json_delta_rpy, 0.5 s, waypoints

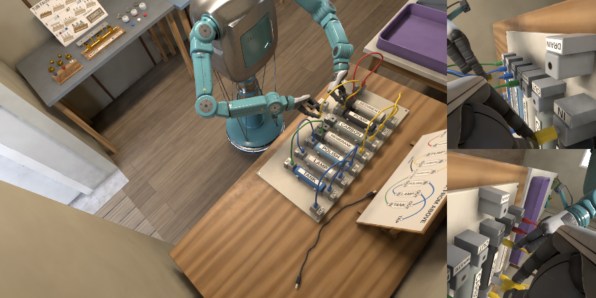R 560 -102 144, 87 14 -48, -17 99 -1, 2, tips 16 34 124, 16 59 125, 6 45 63. L 599 39 108, 76 -15 -64, 19 98 0, 0, tips 15 -36 125, 16 -53 126, 7 -43 66. Base. Camera 872 -740 1147, -45 21 -87, 70 69 -20

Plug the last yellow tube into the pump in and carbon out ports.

{"right": {"position": {"x": 0.7, "y": 0.2, "z": -0.5}, "grip": 0.00, "thumb": {"thumb_x": 2.2, "thumb_y": 16.9, "thumb_z": -5.9}, "index": {"index_x": 2.9, "index_y": -15.4, "index_z": -6.0}, "middle": {"middle_x": 0.0, "middle_y": 0.1, "middle_z": 0.0}}, "left": {"position": {"x": -2.0, "y": 6.2, "z": -22.1}, "rotation": {"roll": 0.3, "pitch": 0.5, "yaw": 0.1}, "thumb": {"thumb_x": 1.4, "thumb_y": -14.2, "thumb_z": -4.1}, "index": {"index_x": 2.1, "index_y": 13.5, "index_z": -4.6}, "middle": {"middle_x": 0.0, "middle_y": -1.0, "middle_z": -3.0}}, "base": {"forward": 0.1, "left": -0.2, "turn_left": 0.0}}
